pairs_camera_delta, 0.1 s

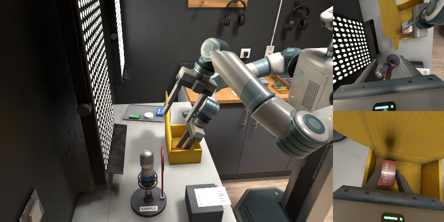R 64 188 1111, -46 78 42, -10 -51 85, 51. L 40 12 851, -43 77 46, 90 32 30, 81. Base. Camera 754, 1 -86 -51

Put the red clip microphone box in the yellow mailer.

R: position x=+0 y=-1 z=+0 grip=+15 | L: position x=+0 y=+0 z=+0 rotation rx=+0.0 ry=+0.0 rz=-0.1 | base forward=+0 left=+0 turn_left=+0.0
